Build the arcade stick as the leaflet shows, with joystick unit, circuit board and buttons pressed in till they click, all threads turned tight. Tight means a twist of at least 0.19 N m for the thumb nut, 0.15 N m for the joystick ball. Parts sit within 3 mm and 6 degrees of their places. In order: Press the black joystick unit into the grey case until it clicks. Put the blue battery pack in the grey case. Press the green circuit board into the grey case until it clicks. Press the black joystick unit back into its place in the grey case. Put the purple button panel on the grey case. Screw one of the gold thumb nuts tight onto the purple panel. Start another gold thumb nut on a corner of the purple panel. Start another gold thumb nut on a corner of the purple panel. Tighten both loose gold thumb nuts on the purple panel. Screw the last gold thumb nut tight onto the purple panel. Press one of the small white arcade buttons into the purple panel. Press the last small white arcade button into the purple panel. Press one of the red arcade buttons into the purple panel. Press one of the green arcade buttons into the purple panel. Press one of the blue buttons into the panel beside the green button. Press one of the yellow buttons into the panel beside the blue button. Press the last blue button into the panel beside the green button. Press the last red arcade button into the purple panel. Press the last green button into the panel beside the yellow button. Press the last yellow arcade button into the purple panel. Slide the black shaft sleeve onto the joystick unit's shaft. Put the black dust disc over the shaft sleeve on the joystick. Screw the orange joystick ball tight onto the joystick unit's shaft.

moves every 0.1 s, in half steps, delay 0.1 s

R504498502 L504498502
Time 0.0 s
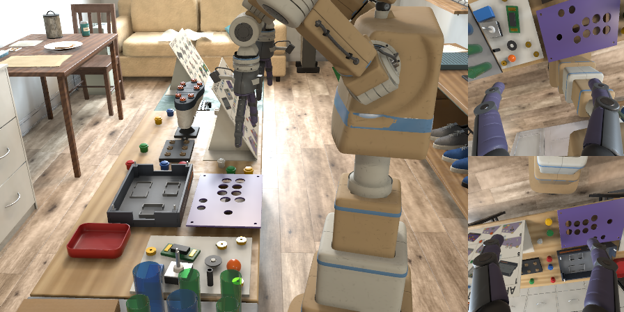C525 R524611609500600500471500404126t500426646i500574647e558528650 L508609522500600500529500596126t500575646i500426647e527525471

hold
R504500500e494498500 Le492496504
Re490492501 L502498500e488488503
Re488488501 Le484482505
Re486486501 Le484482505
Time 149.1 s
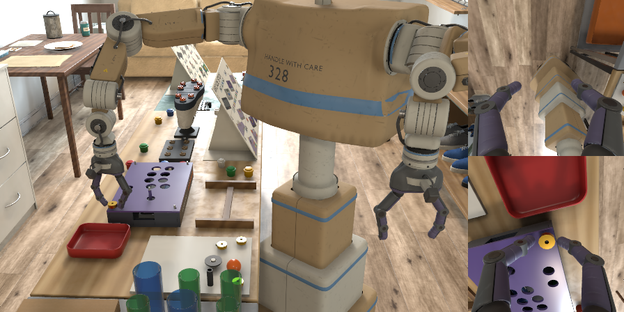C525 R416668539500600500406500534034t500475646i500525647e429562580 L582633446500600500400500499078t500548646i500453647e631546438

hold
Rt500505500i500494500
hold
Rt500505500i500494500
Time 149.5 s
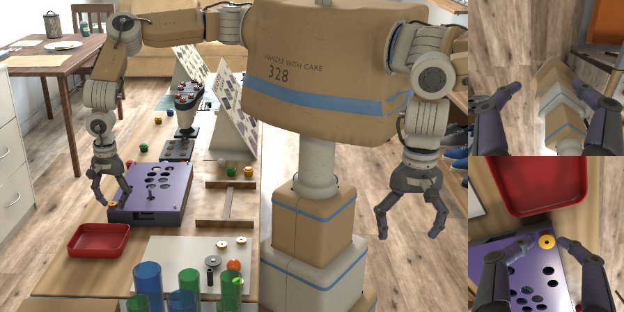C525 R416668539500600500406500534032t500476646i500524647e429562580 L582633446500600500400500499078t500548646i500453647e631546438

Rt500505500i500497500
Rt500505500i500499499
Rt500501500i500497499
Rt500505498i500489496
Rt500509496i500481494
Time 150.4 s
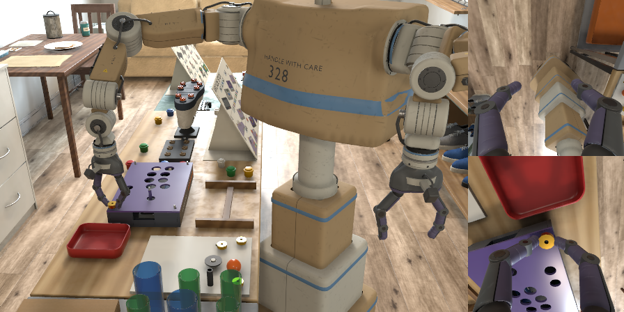C525 R416668539500600500411500546020t500482646i500518647e429563580 L582633446500600500400500499078t500548646i500453647e631546438

R502496500500608500500
R502496500500608500500
R502496502500610500500
R502496502500608502500
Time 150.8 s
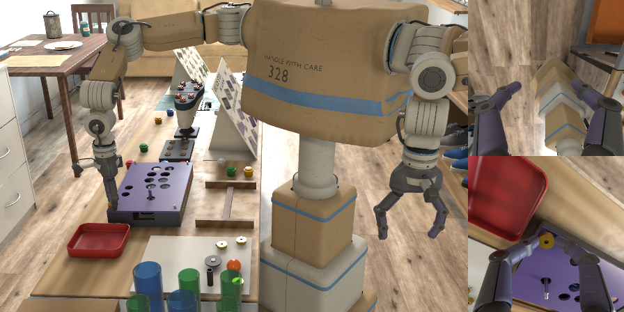C525 R416668539500600500467500595019t500483646i500518647e429567582 L582633446500600500400500499078t500548646i500453647e631546438

R502496502500610502500
R502496502500608500500
R502496502500608500500e502510498
R502496502500608500500
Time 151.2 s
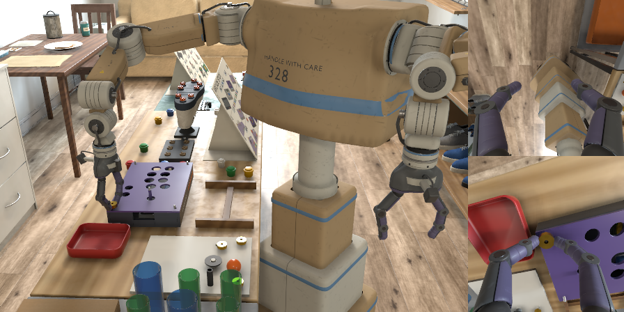C525 R416668539500600500544500590019t500482646i500518647e429571584 L582633446500600500400500499078t500548646i500453647e631546438

R502496502500610500500
R502496502500608500500
R502496502500610500500
R502496504500608500500
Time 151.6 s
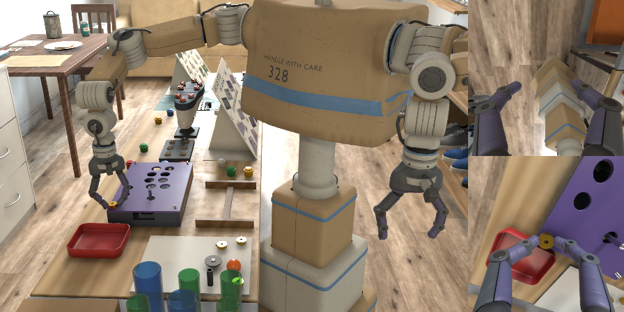C525 R416668539500600500597500523019t500482646i500518647e430574585 L582633446500600500400500499078t500548646i500453647e631546438

R502496504500610500500
R502496502500608500500
R502496502500606500500
R504496502500606500500e502506498
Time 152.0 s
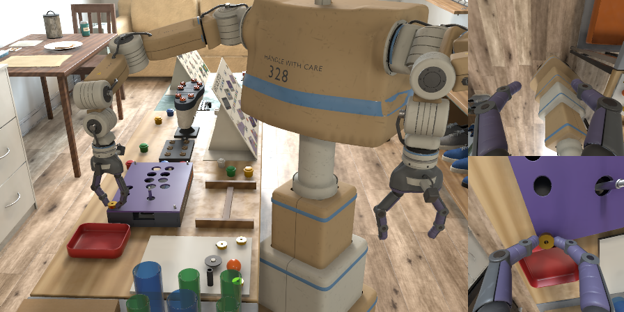C525 R416668539500600500585500447019t500482646i500518647e430577586 L582633446500600500400500499078t500548646i500453647e631546438

R504496502500608500500e500496496
R504496502500608500500
R504496502500608500500e500498494
R504496502500608500500
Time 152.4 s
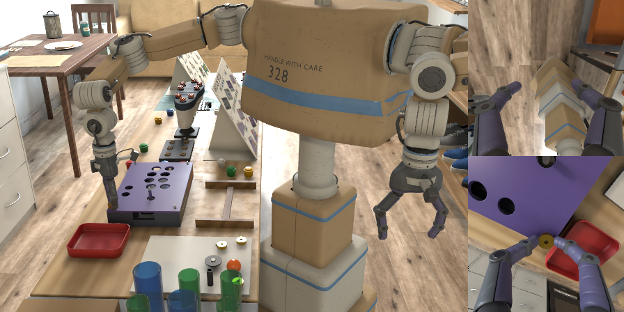C525 R416668540500600500532500405019t500482646i500518647e430577587 L582633446500600500400500499078t500548646i500453647e631546438

R504496502500610500500e500496494
R504496502500610500500
R504496502500608500500e500498494
R504496502500608500500
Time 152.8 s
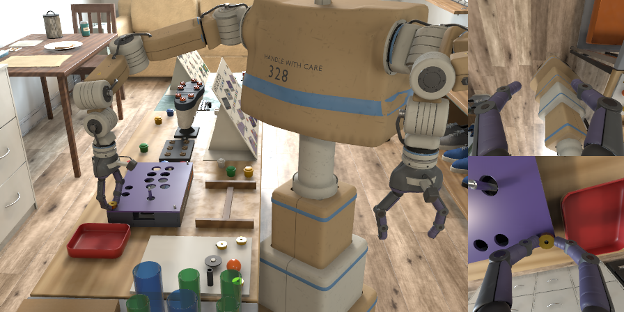C525 R416668540500600500456500410019t500482646i500518647e430577586 L582633446500600500400500499078t500548646i500453647e631546438

R504496502500608500500
R504496502500610500500e502508496
R504496502500602500500
R502496502500564500500
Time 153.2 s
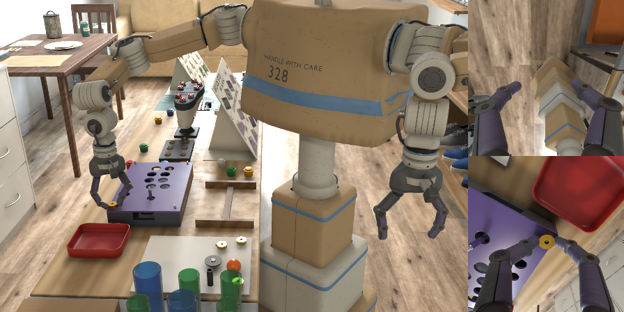C525 R416668540500600500405500468019t500483646i500519647e430579587 L582633446500600500400500499078t500548646i500453647e631546438

R502496502500526500500
hold
hold
Rt500510496i500485494
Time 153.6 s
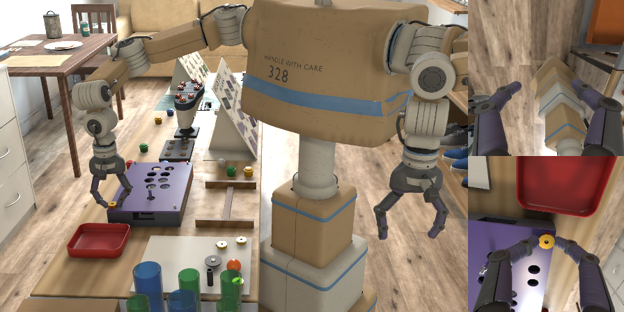C525 R416668540500600500400500497019t500483646i500518647e431579587 L582633446500600500400500499078t500548646i500453647e631546438

Rt500503499i500495499
Rt500499500i500501500
Rt500497500i500503500
Rt500495500i500504500
Rt500493500i500505499
Rt500495500
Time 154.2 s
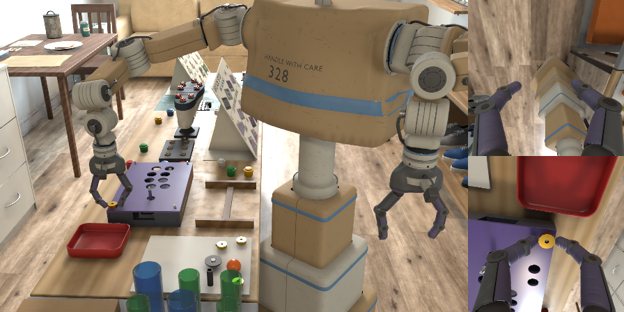C525 R416668540500600500400500497028t500478646i500523647e431579587 L582633446500600500400500499078t500548646i500453647e631546438

Rt500498500i500502500
hold
Ri500499500
R502496500500492500500
R500496500500456500500
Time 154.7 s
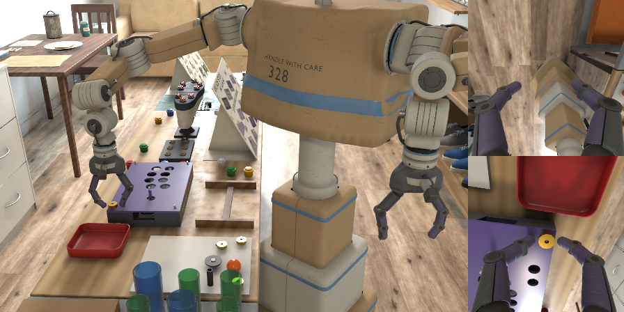C525 R416668540500600500400500496034t500475646i500525647e430579587 L582633446500600500400500499078t500548646i500453647e631546438

R500498502500416500500
R502498502498396500500
R502498504500390500500
R502496502500390500500e498482494
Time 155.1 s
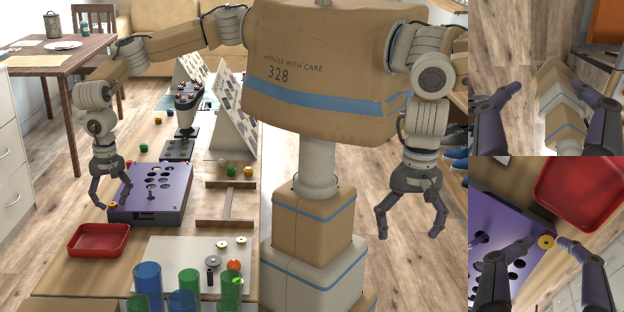C525 R416668539500600500414500449033t500475646i500525647e430578586 L582633446500600500400500499078t500548646i500453647e631546438

R502496500500392500500
R502496502500392500500
R502498502500390500500
R500496502500390500500
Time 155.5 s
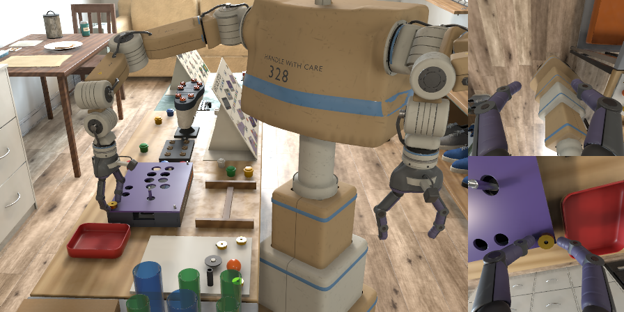C525 R416668539500600500485500401033t500475646i500525647e430574586 L582633446500600500400500499078t500548646i500453647e631546438

R502498502500390500500e499482488
R502498502500392500500
R502496502500390500500
R502496502500392500500
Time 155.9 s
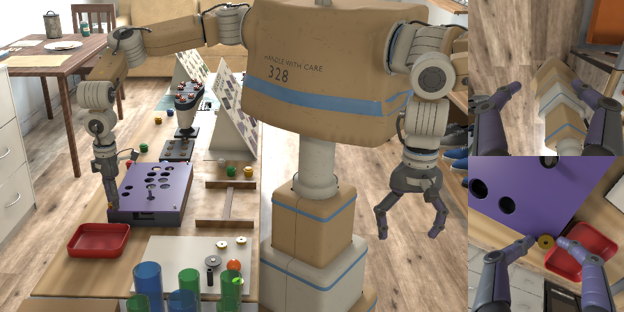C525 R416668539500600500553500415033t500475646i500525647e429571585 L582633446500600500400500499078t500548646i500453647e631546438

R502496502500390500500
R502498502500390500500
R500498500500390500500e503480486
R502498502500392500500
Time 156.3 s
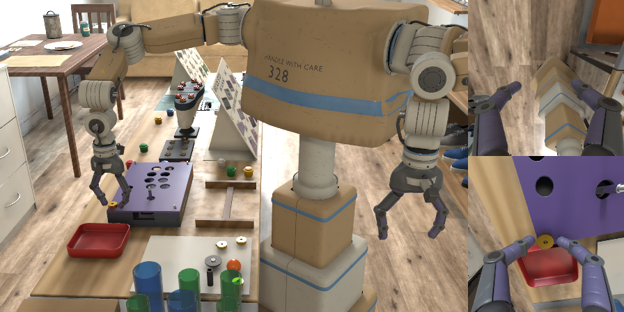C525 R416668540500600500598500478033t500475646i500525647e429569584 L582633446500600500400500499078t500548646i500453647e631546438

R502496502500390500500
R502496502500390500500
R502496502500390500500
R502498502500390500500
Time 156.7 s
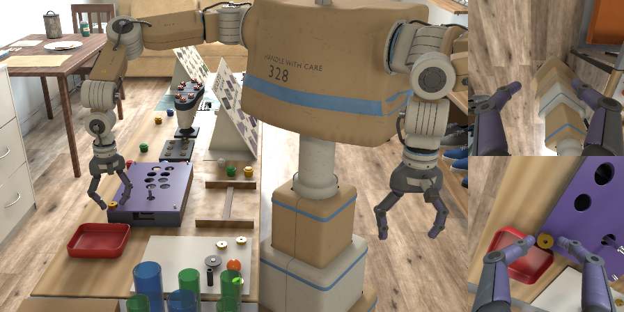C525 R416668540500600500585500553033t500475646i500525647e429565581 L582633446500600500400500499078t500548646i500453647e631546438

R500498502500390500500e502502496
R500498502500392500500
R502498504500392500500e502502500
R502496500498388500500e500504500
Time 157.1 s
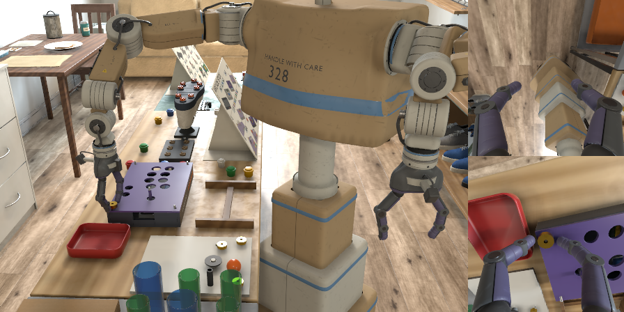C525 R416668539500600500511500599033t500475646i500525647e429564581 L582633446500600500400500499078t500548646i500453647e631546438

R502498504500398500500
R500498502500434500500
R502496500500474500500
hold
